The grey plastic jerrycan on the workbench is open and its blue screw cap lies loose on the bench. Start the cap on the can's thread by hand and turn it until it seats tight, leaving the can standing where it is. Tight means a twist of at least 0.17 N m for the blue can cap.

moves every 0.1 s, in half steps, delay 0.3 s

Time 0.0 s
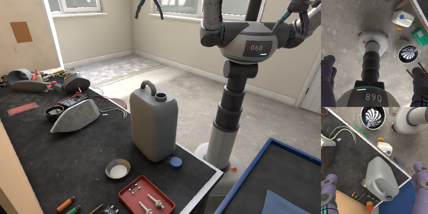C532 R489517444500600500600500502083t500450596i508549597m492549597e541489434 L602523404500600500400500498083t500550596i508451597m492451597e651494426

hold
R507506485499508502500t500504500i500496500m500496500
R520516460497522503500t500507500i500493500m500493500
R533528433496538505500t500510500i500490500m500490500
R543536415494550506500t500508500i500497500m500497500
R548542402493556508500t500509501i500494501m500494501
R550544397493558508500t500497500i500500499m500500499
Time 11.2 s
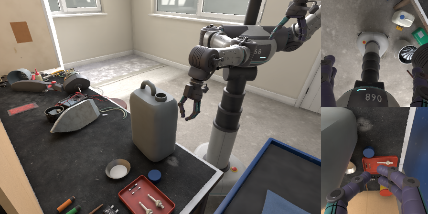C532 R520576363479596481577504436011t500489596i508510597m492510597e570540409 L602526404500600500400500498083t500550596i508451597m492451597e651498426

R480488485521414530500t500488500i500512500m500512500
R480488485523416531500t500488500i500512500m500512500
R480488485525416532500t500491500i500509500m500509500
R480488485530416531500i500506500
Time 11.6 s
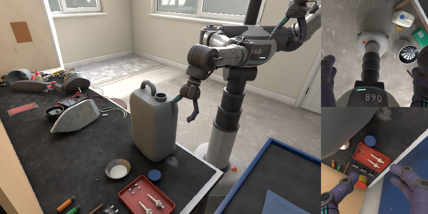C532 R516574359472594479596526491039t500474596i508525597m492525597e567540409 L602526404500600500400500498083t500550596i508451597m492451597e651498426

R480488485531418532500
R482488485531418532500
R482486485533420532500
R480486485537420534500
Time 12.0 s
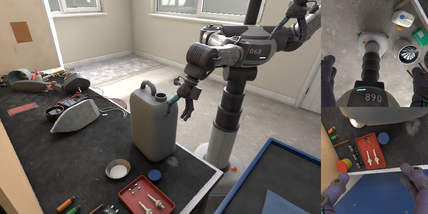C532 R512572356464591478573542554060t500464596i508535597m492535597e563540408 L602526404500600500400500498083t500550596i508451597m492451597e651498426

R480488485540422532500
R480488485540424531500
R482488485538428530500
R485490489535438527500
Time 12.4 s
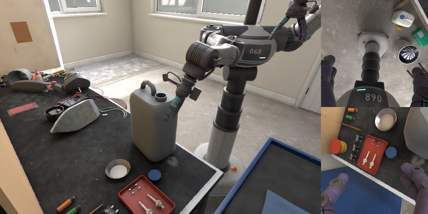C532 R507569353456587478518533593061t500464596i508536597m492535597e558540408 L602526404500600500400500498083t500550596i508451597m492451597e651498426

R488492492527454520500
R493496496516476510500
hold
hold
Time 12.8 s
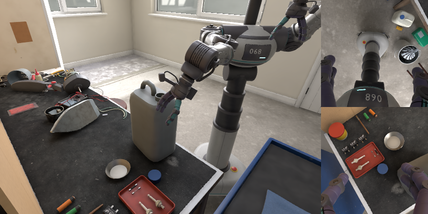C532 R504567350449583478467505594061t500464596i508536597m492535597e552539408 L602526404500600500400500498083t500550596i508451597m492451597e651498426

hold
R500502500 L500504500
R500512500e500518500 L500512500e500512500
R500524500e500532500 L500522500e500524500
R500532500e502538501 L499532502e500534500
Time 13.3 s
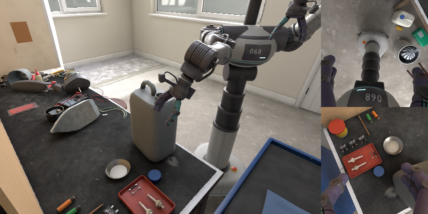C532 R503567349449583479461500592061t500464596i508536597m492535597e550538408 L602526404500600500400500498083t500550596i508451597m492451597e651498426

R502542501e504540499 L499542502e503540499
R502548501e504546499 L502548501e503542499
R500546500e502546501 L502548501e503542499
R500542500e500542500 L499542502e500542500
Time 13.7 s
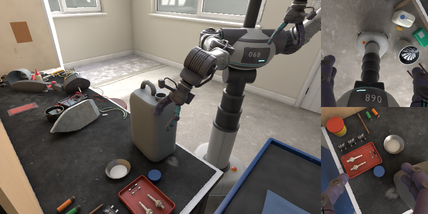C532 R503572349449583478461500592061t500464596i508536597m492535597e550544408 L601531404500600500400500498083t500550596i508451597m492451597e651502426

R500540500e502540501 L499540502e498542499
R500540500e502542501 L500540500e500542500
R500538500e502542501 L500538500e500540500
R499540502e502540501 L500540500e500540500
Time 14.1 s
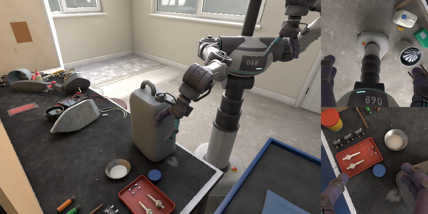C532 R503582349449583479461500592061t500464596i508536597m492535597e550553408 L602541404500600500400500498083t500550596i508451597m492451597e651511426

R500538500e502540501 L500538500e499540502
R500538500e500542500 L500540500e499542502
R500540500e500542500 L499542502e500542500
R500542500e502542501 L501542503e500542500
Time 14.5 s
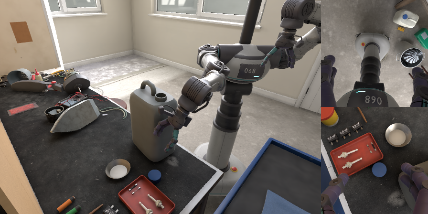C532 R503591349449583479461500592061t500464596i508536597m492535597e551562408 L602550404500600500400500498083t500550596i508451597m492451597e651520426

R500544500e502544501 L502542501e500544500
R500544500e502546501 L500544500e500544500
R500542500e502544501 L500542500e500542500
R499540502e502542501 L500542500e500542500
